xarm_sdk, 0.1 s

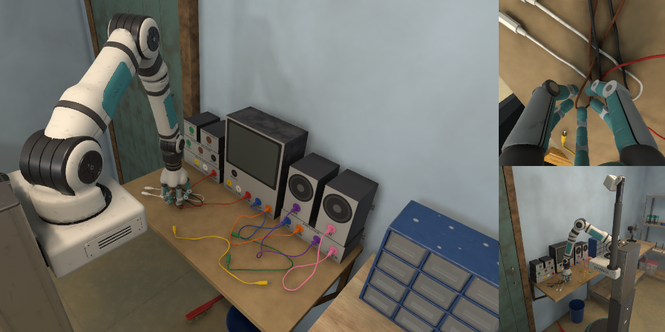R 459 222 33, 0 0 -100, 29 -96 0, 29, tips 0 -23 147, 22 -7 146, 13 18 147, -13 19 147, -22 -7 147. Base. Camera -96 -623 853, 63 55 -55, 69 -72 7
arm.set_servo_cartesian([458.9, 221.7, 33.3, -179.8, 0.2, 16.7])
arm.set_gripper_position(158)
arm.move_thumb(0.0, -22.6, 146.7)
arm.move_index(21.7, -7.1, 146.4)
arm.move_middle(13.5, 18.4, 146.7)
arm.move_ring(-13.3, 18.5, 146.6)
arm.move_little(-21.8, -6.7, 146.9)
base.move(0.0, 0.0, 0.0)

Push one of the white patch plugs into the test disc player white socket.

arm.set_servo_cartesian([458.8, 221.5, 30.5, -179.8, 0.1, 16.7])
arm.set_gripper_position(160)
arm.move_thumb(0.0, -22.3, 147.4)
arm.move_index(21.4, -6.9, 147.1)
arm.move_middle(13.8, 18.6, 146.9)
arm.move_ring(-13.1, 18.2, 147.0)
arm.move_little(-22.1, -6.7, 147.0)
base.move(0.2, 0.0, 0.0)
